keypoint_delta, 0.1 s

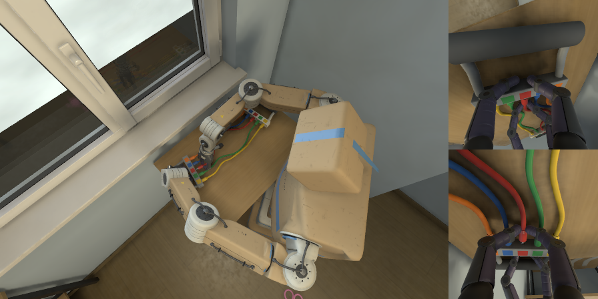R -124 1037 366, -20 97 -12, 50 -1 -87, 5, tips 0 -11 145, 0 11 146. L -198 1040 321, 12 93 34, -49 -25 84, 12, tips 0 15 146, 0 -14 146. Base. Camera 1061, -2 92 40, 100 2 0

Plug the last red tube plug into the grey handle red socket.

R492500494501499496496499505t500521490i500469483 L505500503498498503502500495t500500500i500500500
